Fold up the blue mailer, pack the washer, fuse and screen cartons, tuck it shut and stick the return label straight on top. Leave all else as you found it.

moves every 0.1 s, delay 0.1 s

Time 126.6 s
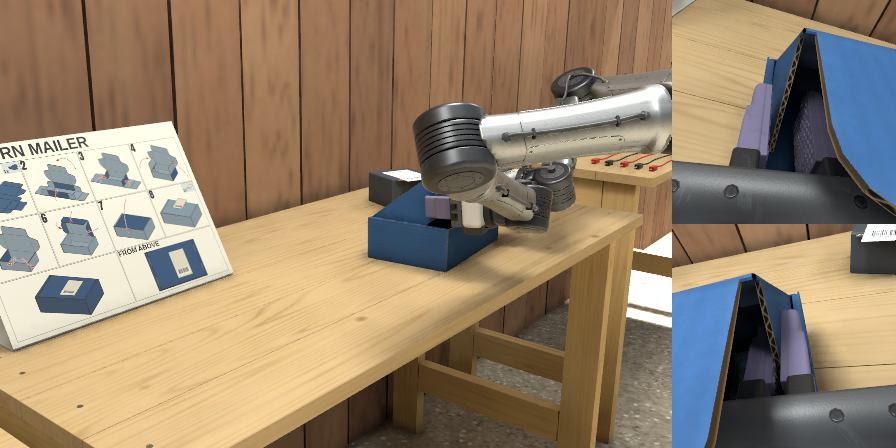C515 R567582640418507556557504582002e634542681 L543581589416510553553497585025e538542505

L491501473487512496500
R499501499 L475502474483518495500e510471429
L470500477480520494500e516469431
Re500500500 L472495487479520493500e516464449
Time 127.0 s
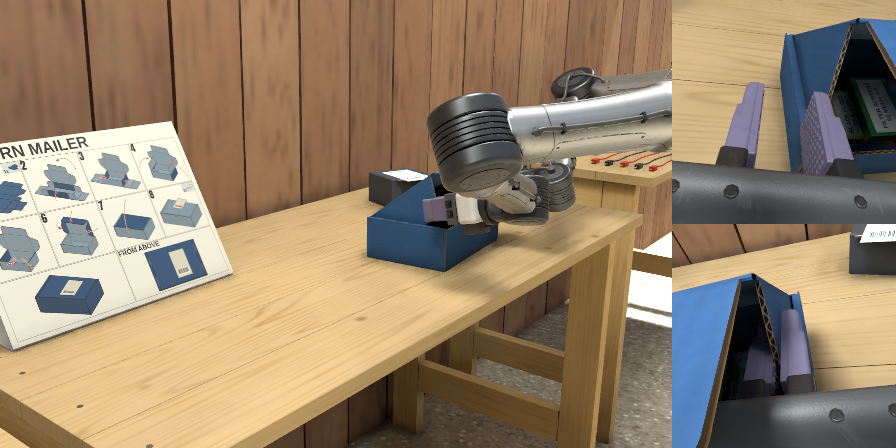C515 R567582640418507557557504582002e634542681 L539581578429527565569508572031e541536484

L477488498479520492500e512466470
R500501501 L481483505480520491500e508466485
L485482507481520491540
L490481508483518493540
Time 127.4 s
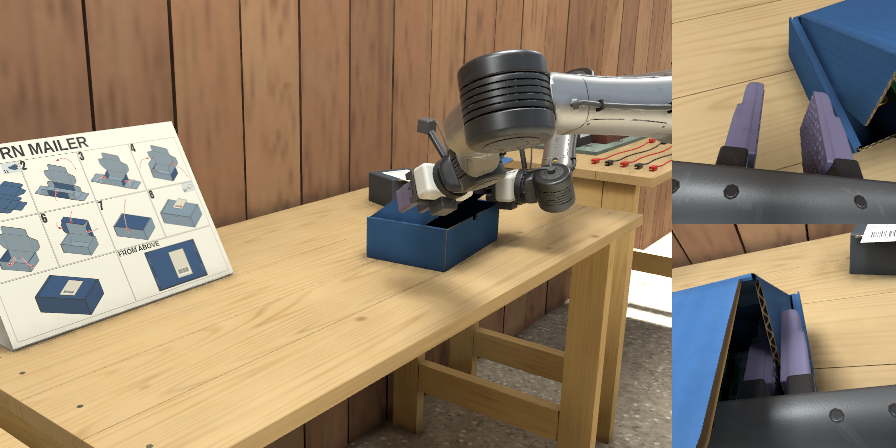C515 R567582640418507557557504582002e633542680 L530576576454555570588516545031e547522469

L495483508484516494540
L497484507484514494540e510429538
L499484507486511495540e511444533
L502485507489509496540e508468522
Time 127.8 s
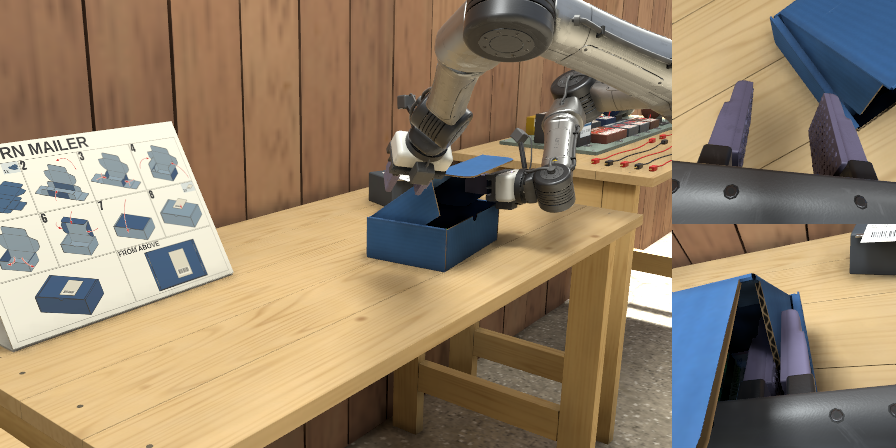C515 R567582640418507557557504582002e633542680 L527569579475573563597515520048e549496479

L506488506490509496540e502489512
L507486508489511496532e497502506
L511481511485514494500e492513507
L515476514481518492500e489516516
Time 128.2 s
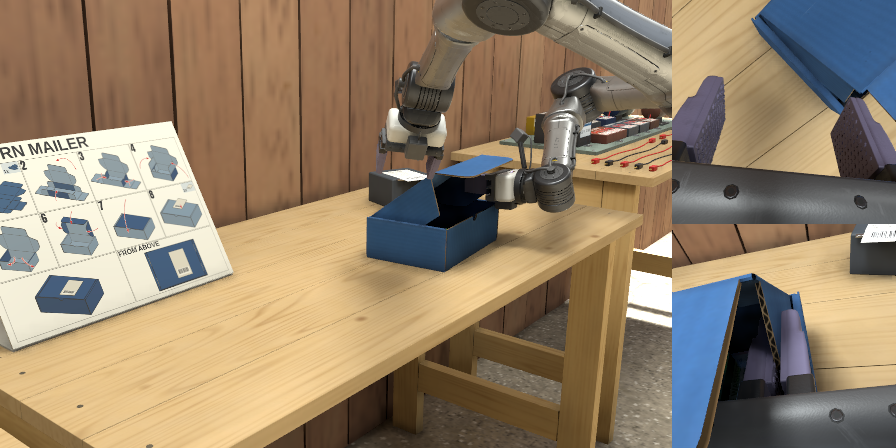C515 R566582640418507557557504582002e633542680 L528564582486582555599512507080e550488485

L519476516480520492500e492505530
L522482519481519492500
L527493525482517493500
L530503530483516494500
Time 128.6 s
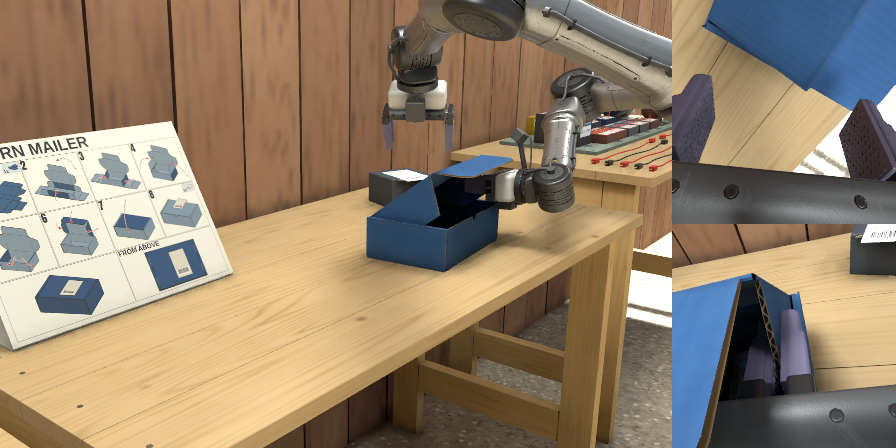C515 R566582640418506557557504582002e633542680 L537554590511595528597496476094e546491497

L533511534484515494500e503501564
L534514536485514494500e507503567
L535515536485514495500
L534516535486514495500
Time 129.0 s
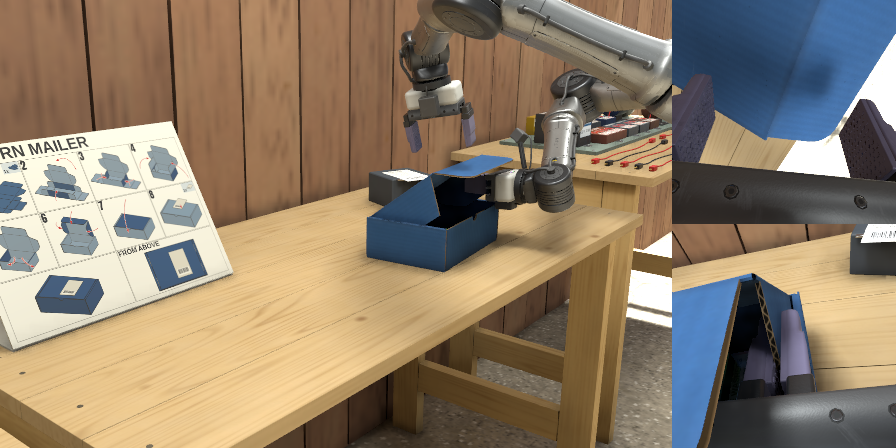C515 R566582640418507557557504582002e633542680 L550558605523597501588479458094e547491523

L530517532488512495500
R500501501500500499528 L524517526490509496500e514516546
L515518518e510512529
R502501500500499499500 L508518511e505510516
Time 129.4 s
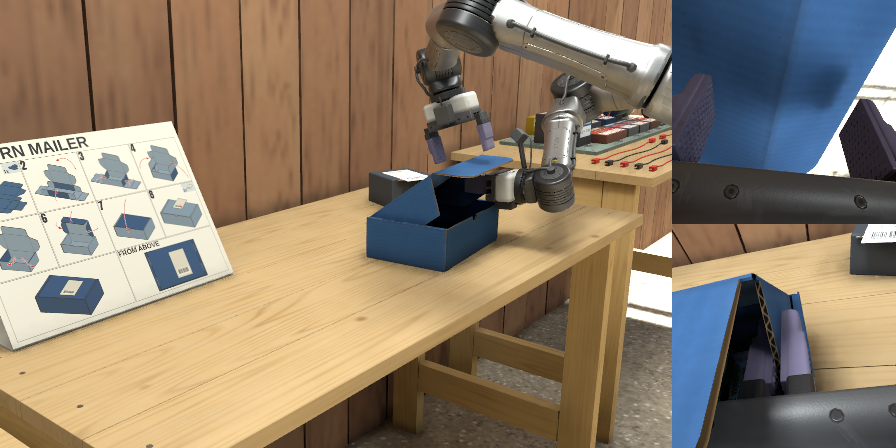C515 R566582640418507556557503582002e633542680 L562565618529594481579466449094e551498547

R507500495 L504515505
R514497490499500498500 L503510503500500500500
R524495483
R531495483499499496475
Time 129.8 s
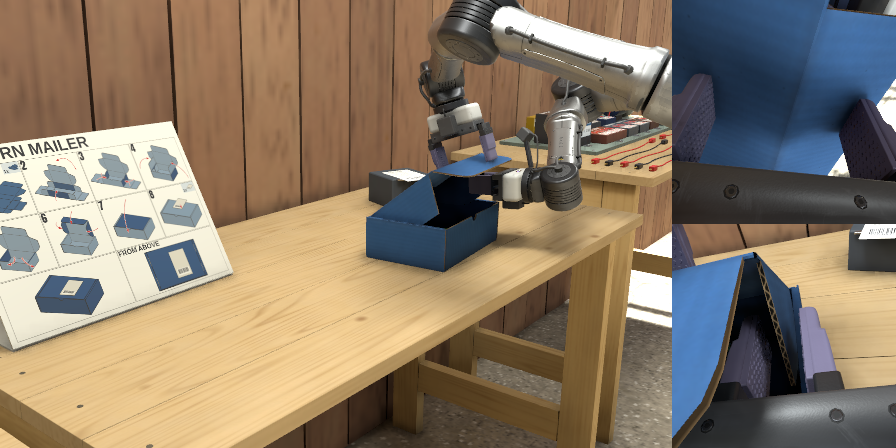C515 R571581637418509556556503583029e634542681 L563570621528594481579466449094e553501551

R528498499501493490500
R522502520503487485500
R517506536505483481500e560472537
R511507539505481478500e569477533
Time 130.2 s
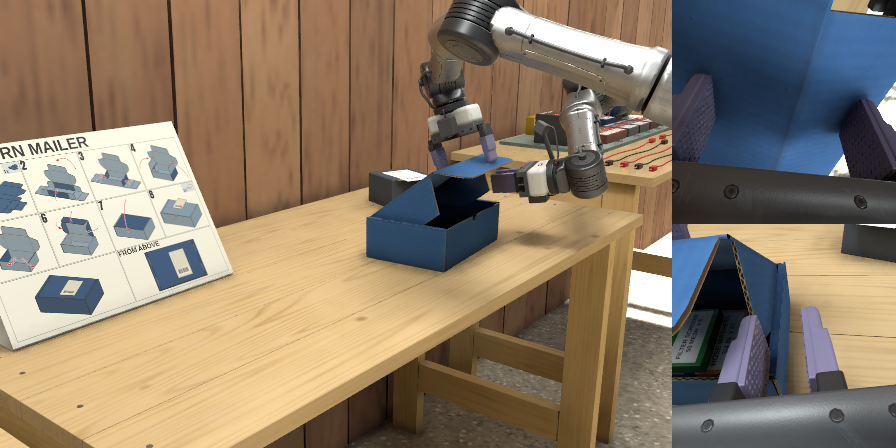C515 R581581640413521546545492589022e642539687 L563570620528594481579466449094e553502552

R500505533505481477500e557474524
R489504525505481477500e535470511
R481503521504481477500e520470505
R480502520504481476500e508467500
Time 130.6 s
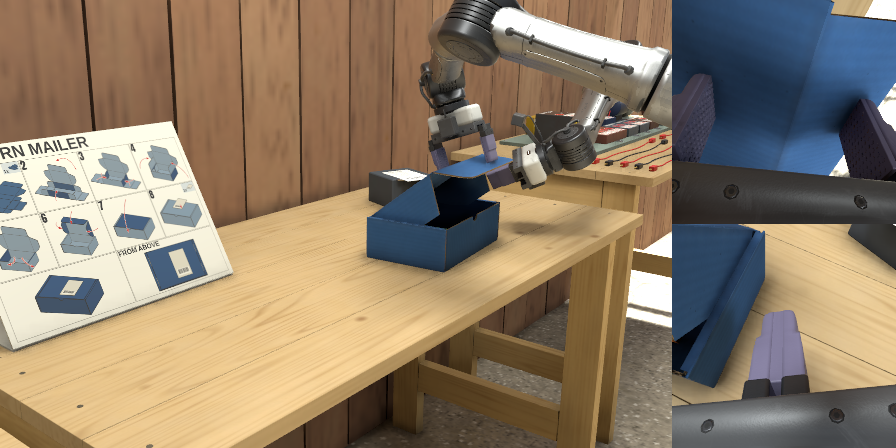C515 R580584653415546525513473595000e664527698 L564570621528594481579466449094e553502552

R481501519504482476500e499467497
R481502518504482477500e490471493 L500501500
R481503515503483478500e482473490
R481503512503484479500e473471485
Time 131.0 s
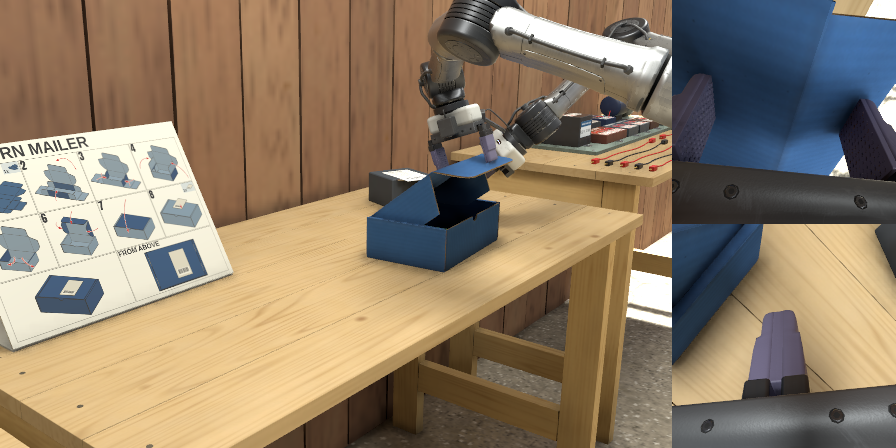C515 R571585661431572508478468592000e665515697 L563570621528594481579466449094e553501552

R479504509503484480500e468478483
R477506508504484480500e468496486
R475508505504484479500e466514488
R473510502504483477500e459522484
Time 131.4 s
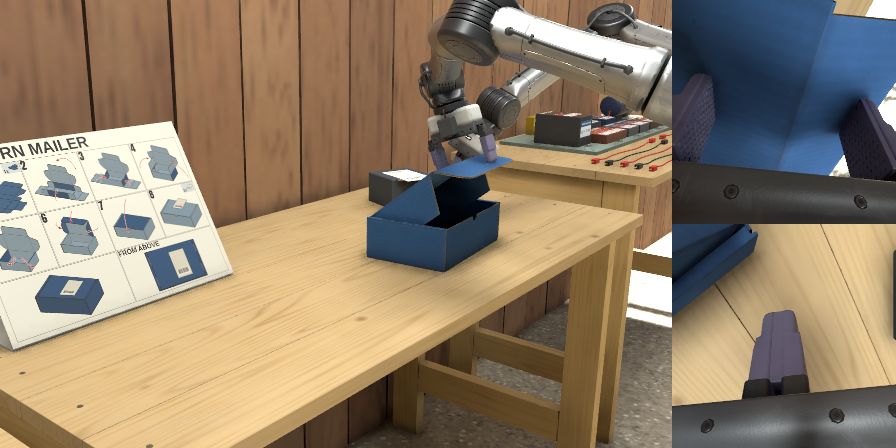C515 R561586665454589500449474582000e653507691 L563570621528594481579466449094e553502552

R470511501504481476500e452521476
R469511501504481477500
R469510497504483479500
R471509489503486483500
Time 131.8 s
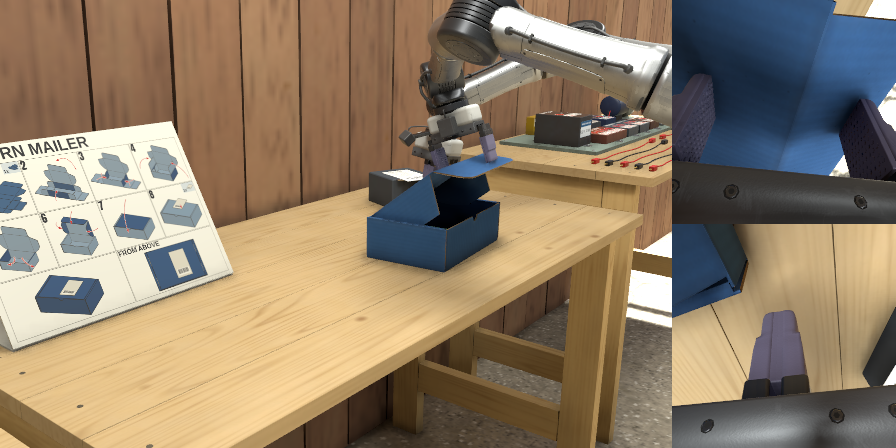C515 R549591666486599498424491564000e634516681 L563570621528594481579466449094e553501552

R473507479502491489500
R476507470502496495500
R484506469e480505476
R498506477e494498492
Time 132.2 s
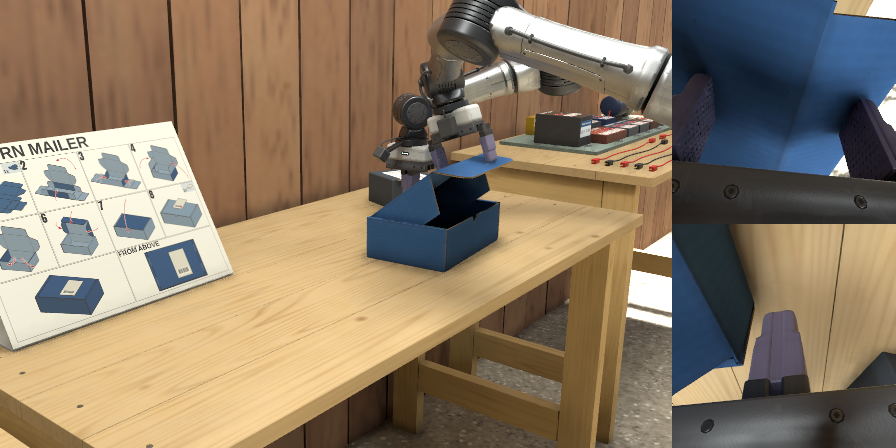C515 R538594655500600500416500555000e617524664 L563570621528594481579466449094e553501552

R508503488500500500500e503493503
R510502494
R506501497
R503501498
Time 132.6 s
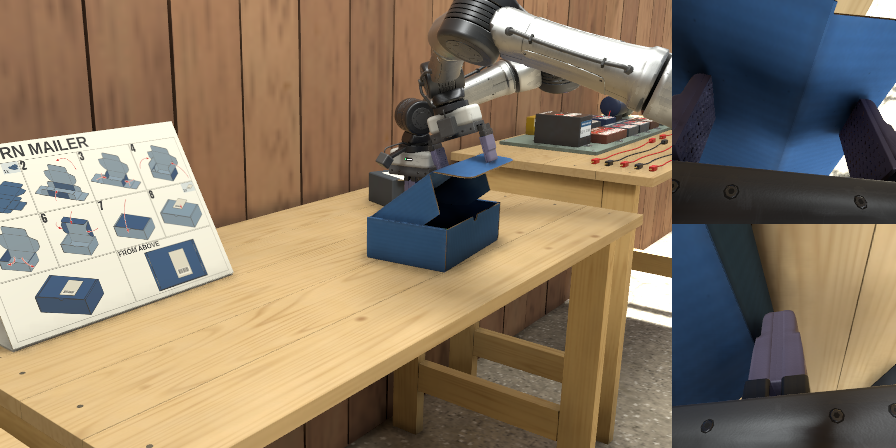C515 R540595650500600500416500554000e616523663 L563570621528594481579466449094e553501552

hold
hold
hold
L500503500503500504493
L500505501506500508489
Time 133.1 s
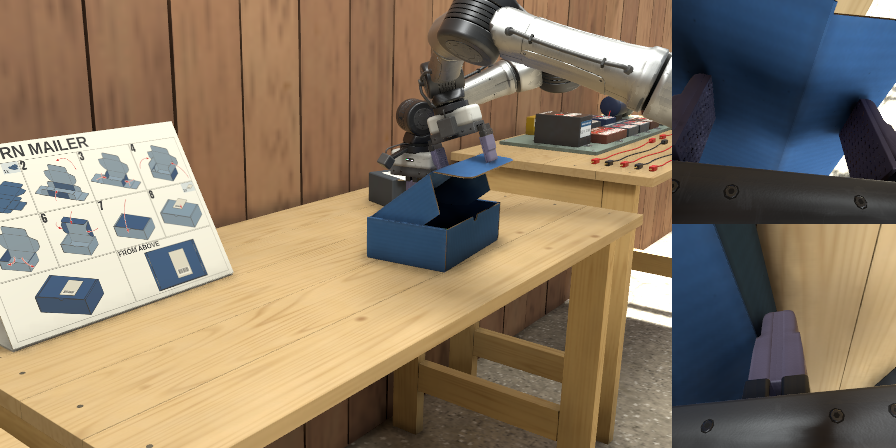C515 R541595650500600500416500555000e617522663 L563570621528594481579466449094e553502552

R500500500 L499505501507500509500
L497504502506500509482
L496503502505500508500
L496504503505500508486e504490499
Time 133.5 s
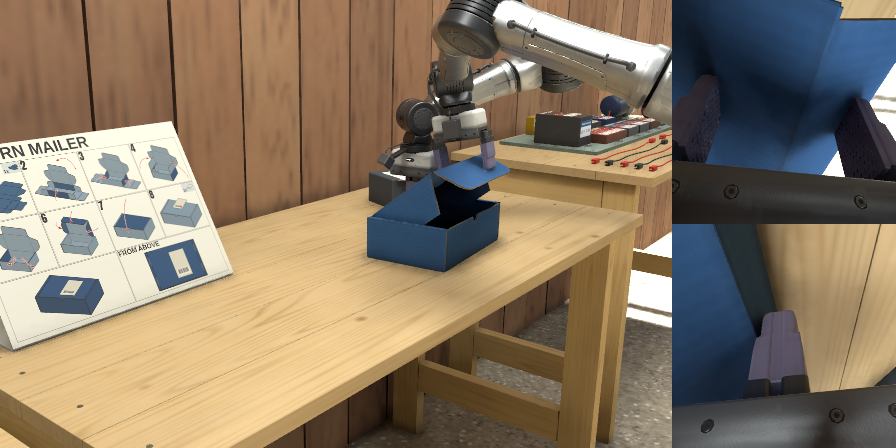C515 R541595650500600500416500555000e617522663 L563572621517598489582480447082e553498550

L496506503506500509500
L496506503507500510491
L495506503507500510500
L494505504506500509492
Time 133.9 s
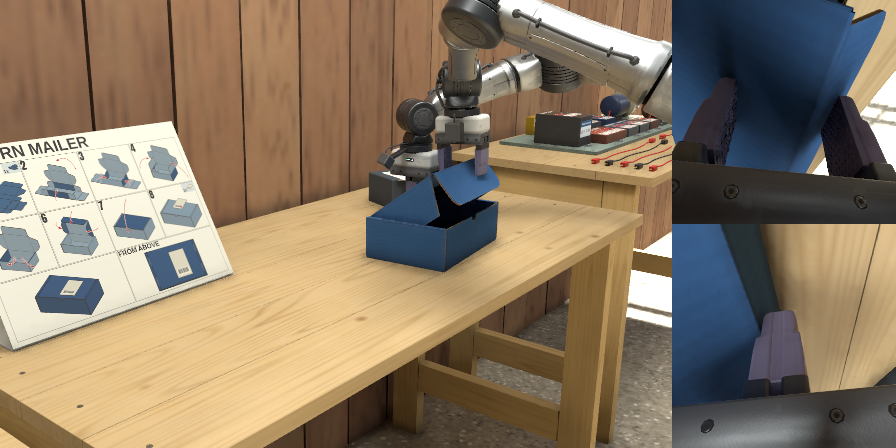C515 R541595650500600500416500555000e617523663 L561574622504600497584496446061e554494549

L494506504506500508500
L494507504506500508500
L495507503505500508500
L496507503505500507505
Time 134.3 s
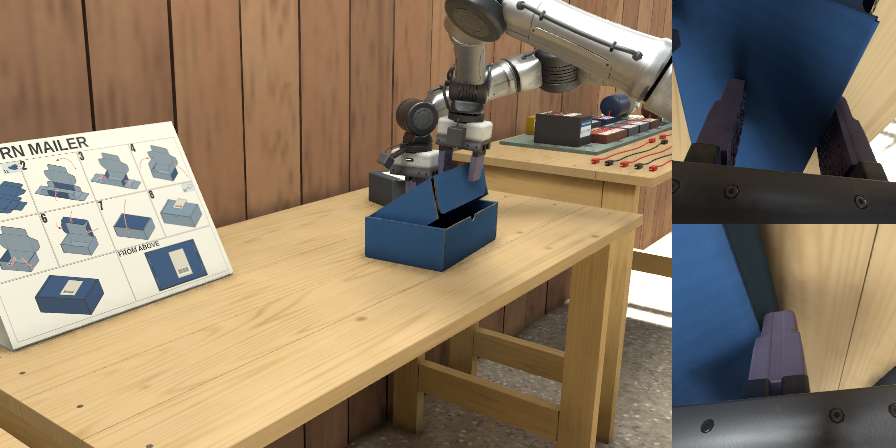C515 R540595650500600500416500555000e617523663 L559576623492600506583510446053e555492549

L498509501505500508500e501500502
L500511499505499508511e499502501
L503514498505499508500e497506501
L504515497505500507500e495509500
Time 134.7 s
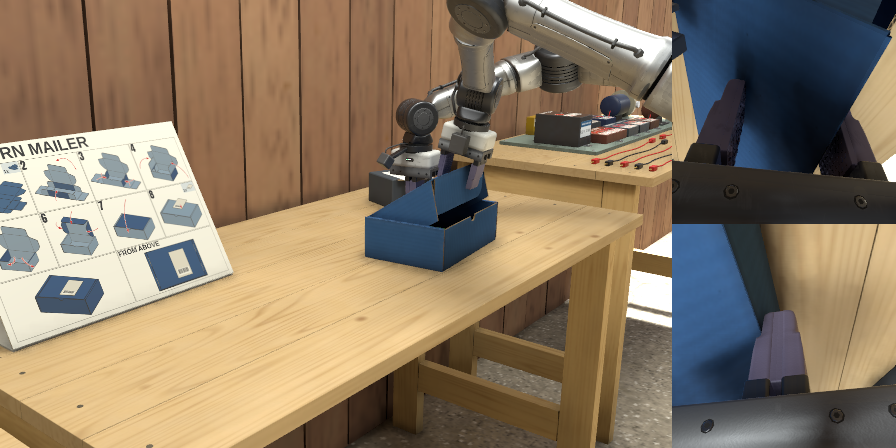C515 R541595650500600500416500555000e617522663 L559579624481597512582522447053e556491550

L504515497505500506500e495511500
L503514497504500505500e496510501
L502509498e498507501
L500505499500499501497
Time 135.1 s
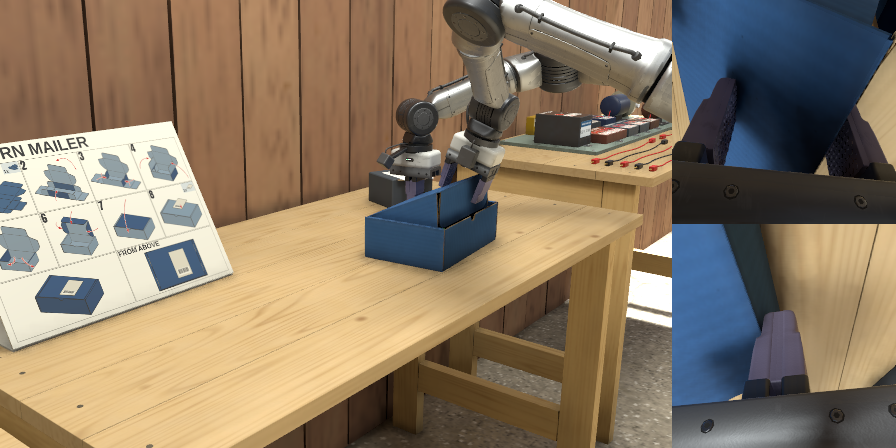C515 R541595650500600500416500555000e617522663 L560584623471594519579534449065e555494550

hold
hold
L500502500500500499508
L500502500500500499490
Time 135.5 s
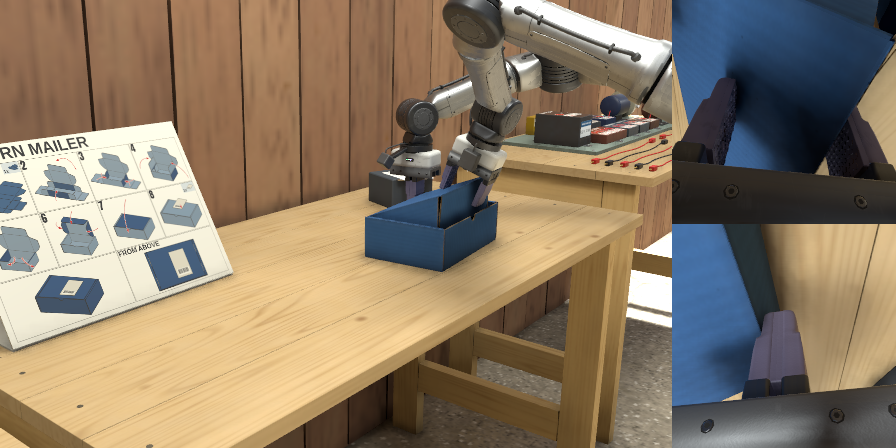C515 R541595650500600500416500555000e617522663 L561585623470593519578536449065e555495550

hold
hold
hold
hold
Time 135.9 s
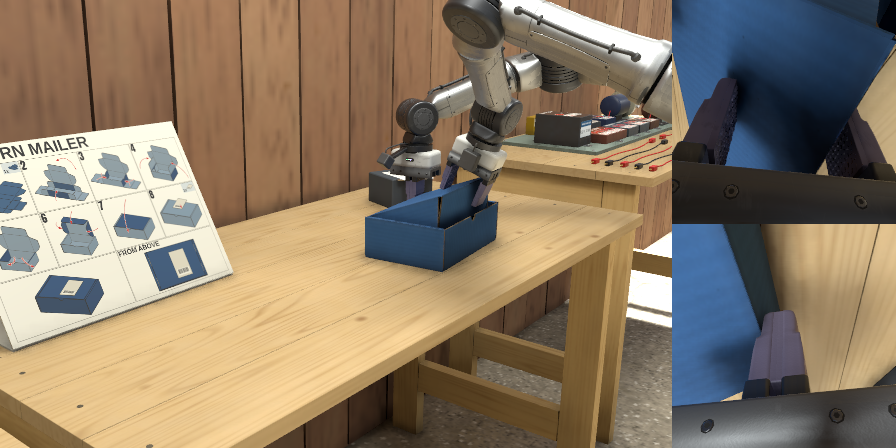C515 R541595650500600500416500555000e617522663 L561585623470593519578536449064e554495550

L500502499499499499505
hold
hold
hold
